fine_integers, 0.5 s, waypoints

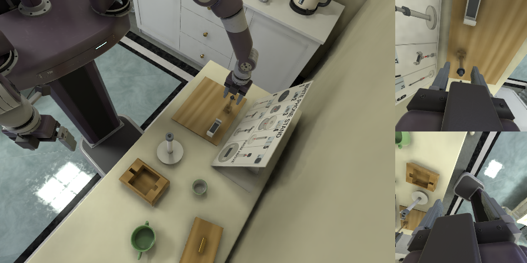R 300 -213 1094, 1 0 -100, -71 -70 -1, 94. L 480 412 911, -1 0 -100, -97 -23 1, 52. Base. Camera 715 -154 1694, -25 38 -89, 72 69 9
29961,-21274,109416,-28963,12080,-97,9400,48049,41151,91065,24553,-19496,-22,5175,0,0,0

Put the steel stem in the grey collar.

29966,-21266,109413,-28965,12081,-93,9400,48040,41148,91039,24571,-19507,21,0,-1,-3,-1
